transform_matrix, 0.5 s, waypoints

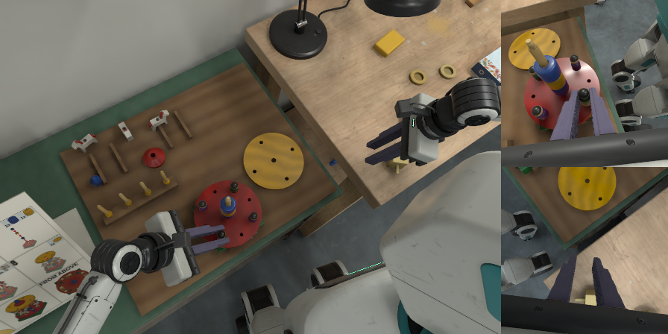R 368 -173 153, 13 23 -97, 87 -50 0, 28. L 299 211 94, 7 -66 -74, -99 -11 0, 18. Base. Camera 177 234 871, 31 -17 -94, -31 -95 7
right matrix: 0.482 0.867 0.128 0.368 0.837 -0.499 0.226 -0.173 0.260 -0.002 -0.966 0.153; gripper: 0.028
left matrix: 0.082 -0.994 0.071 0.299 -0.739 -0.109 -0.665 0.211 0.668 0.002 -0.744 0.094; gripper: 0.018
base: 0.000 0.000 0.000

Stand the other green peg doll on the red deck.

left matrix: 0.083 -0.994 0.072 0.299 -0.739 -0.110 -0.664 0.211 0.668 0.001 -0.744 0.081; gripper: 0.010
